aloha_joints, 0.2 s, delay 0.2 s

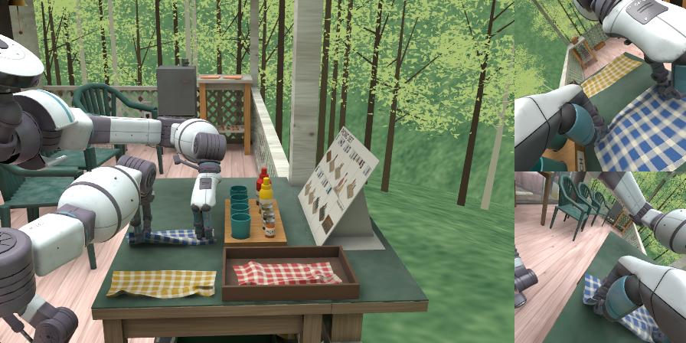R joints 116 33 -85 126 95 -58 -19, 467 107 37, -1 2 -100, -32 95 2, 0, tips 21 46 154, 31 62 155, 6 59 153. L joints 102 62 -66 120 93 -63 -19, 632 166 37, 0 1 -100, -32 95 1, 0, tips 19 -53 152, 30 -61 154, 5 -59 154. Torso joints 288. Base. Camera 1104 -1004 633, -24 92 -31, 97 26 1
[1.787, 1.082, -1.160, 2.090, 1.618, -1.097, -0.323, 0.00, 0.019, -0.053, 0.152, 0.030, -0.061, 0.154, 0.005, -0.059, 0.154, 2.028, 0.574, -1.489, 2.205, 1.655, -1.011, -0.325, 0.00, 0.021, 0.046, 0.154, 0.031, 0.062, 0.155, 0.006, 0.059, 0.153, 0.288, 0.000, 0.000, 0.000]

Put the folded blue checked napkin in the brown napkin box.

[1.806, 1.084, -1.142, 2.092, 1.641, -1.124, -0.317, 0.00, 0.025, -0.081, 0.140, 0.028, -0.041, 0.145, 0.006, -0.052, 0.149, 2.047, 0.567, -1.466, 2.205, 1.681, -1.027, -0.313, 0.00, 0.025, 0.078, 0.140, 0.028, 0.041, 0.145, 0.007, 0.052, 0.149, 0.288, 0.000, 0.000, 0.000]
